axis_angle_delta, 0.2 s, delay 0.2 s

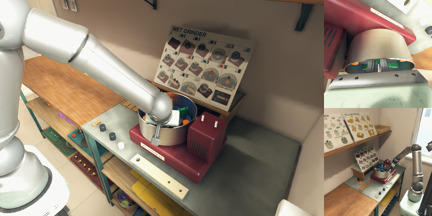R 494 -218 1005, 50 30 -81, -51 86 0, 13. Base. Camera 64 -556 1494, 62 50 -60, 63 -78 0

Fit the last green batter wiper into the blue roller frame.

position: 0.0 0.0 -1.4; rotation: -0.88 -0.19 -0.43 0.1; gripper: 0.0
base: 0.0 0.0 0.0
